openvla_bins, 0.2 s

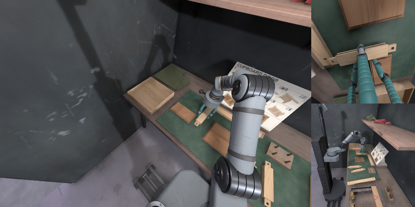R 345 76 835, 0 61 80, -25 77 -59, 59. Base. Camera 1590, 0 -60 -80

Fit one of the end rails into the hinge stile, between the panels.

128 128 129 129 129 128 98 128 128 128
